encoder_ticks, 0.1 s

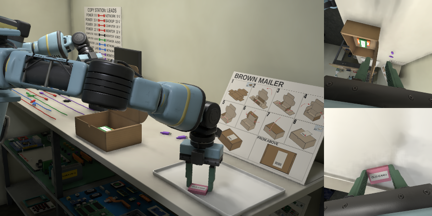R joints 104 69 -107 76 -86 69 -23, 475 -546 19, 0 1 -100, 50 -87 -1, 51. L joints 92 45 -65 83 114 -74 -57, 558 178 198, 2 -71 -71, 100 1 1, 37. Torso joints 467. Base. Camera -192 -1213 495, 60 76 -26, 79 -62 1
3231,2832,830,2915,1070,2834,1784,51,3092,2566,1303,2995,3340,1204,1394,37,467,0,0,2048

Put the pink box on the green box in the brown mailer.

3256,2838,819,2926,1073,2847,1787,47,3092,2566,1303,2996,3341,1204,1395,37,467,0,0,2048
